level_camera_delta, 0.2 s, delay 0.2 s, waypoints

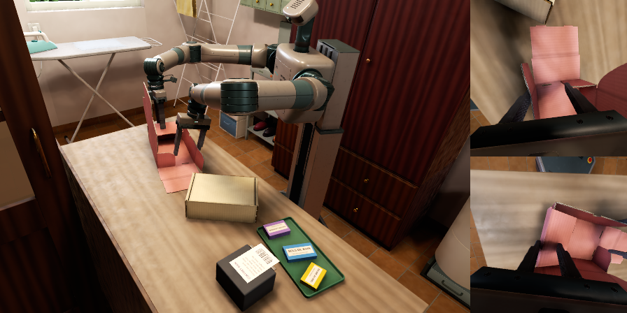R -300 682 1264, 8 98 -16, 45 -17 -88, 43. L -160 707 1083, -20 97 -9, -89 -22 -41, 84. Base. Camera 767, 3 55 83, 100 -6 0

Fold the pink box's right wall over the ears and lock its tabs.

R499501500500500500499 L497506498501500497494 B500500500
